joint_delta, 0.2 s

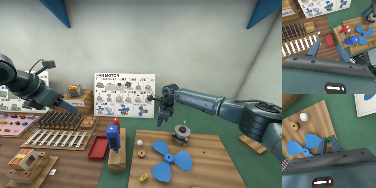R joints 81 16 -93 59 -89 73 -38, 582 -72 105, 3 16 -99, 99 -16 0, 18. L joints 127 78 -115 121 95 -66 13, 446 288 312, 44 -26 -86, -50 -86 0, 56. Torso joints 437. Base. Camera 119 5 586, 84 4 -54, 5 -100 0

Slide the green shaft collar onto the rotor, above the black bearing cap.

R534575499579520523503492 L501500501500501498500500 T499 B500500500
